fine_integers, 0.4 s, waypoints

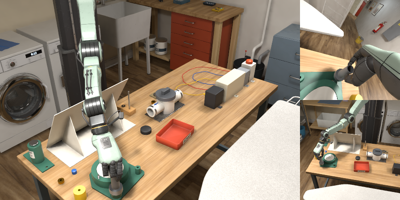R 809 -225 977, 1 -2 -100, 99 -12 1, 20, tips 18 29 148, 24 81 150, 8 54 84, -13 50 75. Base. Camera 1599 -528 1819, -73 43 -53, 51 86 -1
80950,-22540,97739,23329,20764,-51,2005,1789,2868,14794,2351,8138,14977,808,5427,8393,-1337,5012,7468,0,0,0

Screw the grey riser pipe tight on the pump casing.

80937,-22536,97756,23336,20760,-53,100,368,4326,14808,3792,6774,14939,806,5422,8312,-1334,5011,7387,-89,0,0
